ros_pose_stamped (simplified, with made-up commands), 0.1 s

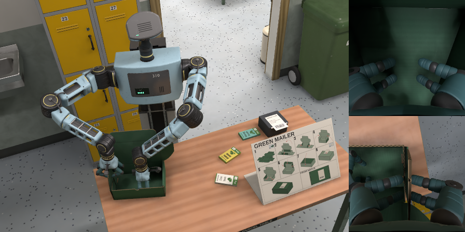R 402 -224 907, 0 -9 -100, -2 -100 9, 9, tips 19 -13 106, 19 12 106, -19 12 106, -19 -13 108. L 394 -73 798, 0 0 -100, 100 -1 0, 37, tips 19 27 111, 19 -26 111, -19 -27 111, -19 27 111. Base. Camera 1525 137 2223, -76 -2 -65, 4 100 -8
right_pose: {position: {x: 0.4020, y: -0.2236, z: 0.9068}, orientation: {x: 0.999, y: -0.008, z: 0.000, w: 0.043}}
right_gripper: {position: 0.0087}
right_thumb: {thumb_x: 0.0186, thumb_y: -0.0131, thumb_z: 0.1063}
right_index: {index_x: 0.0186, index_y: 0.0118, index_z: 0.1061}
right_middle: {middle_x: -0.0186, middle_y: 0.0118, middle_z: 0.1061}
right_ring: {ring_x: -0.0186, ring_y: -0.0133, ring_z: 0.1079}
left_pose: {position: {x: 0.3936, y: -0.0734, z: 0.7975}, orientation: {x: 0.711, y: 0.703, z: 0.000, w: 0.001}}
left_gripper: {position: 0.0368}
left_thumb: {thumb_x: 0.0186, thumb_y: 0.0265, thumb_z: 0.1108}
left_index: {index_x: 0.0186, index_y: -0.0265, index_z: 0.1108}
left_middle: {middle_x: -0.0186, middle_y: -0.0266, middle_z: 0.1108}
left_ring: {ring_x: -0.0186, ring_y: 0.0265, ring_z: 0.1108}
base: {forward: 0.0000, left: 0.0000, turn_left: 0.000}

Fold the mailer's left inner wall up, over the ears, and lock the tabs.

right_pose: {position: {x: 0.4031, y: -0.2372, z: 0.9172}, orientation: {x: 1.000, y: -0.008, z: 0.002, w: 0.003}}
right_gripper: {position: 0.0213}
right_thumb: {thumb_x: 0.0186, thumb_y: -0.0201, thumb_z: 0.1083}
right_index: {index_x: 0.0186, index_y: 0.0198, index_z: 0.1081}
right_middle: {middle_x: -0.0186, middle_y: 0.0208, middle_z: 0.1081}
right_ring: {ring_x: -0.0186, ring_y: -0.0203, ring_z: 0.1089}
left_pose: {position: {x: 0.3922, y: -0.0723, z: 0.7840}, orientation: {x: 0.711, y: 0.703, z: 0.002, w: 0.002}}
left_gripper: {position: 0.0473}
left_thumb: {thumb_x: 0.0186, thumb_y: 0.0325, thumb_z: 0.1128}
left_index: {index_x: 0.0186, index_y: -0.0387, index_z: 0.1159}
left_middle: {middle_x: -0.0186, middle_y: -0.0383, middle_z: 0.1165}
left_ring: {ring_x: -0.0186, ring_y: 0.0317, ring_z: 0.1137}
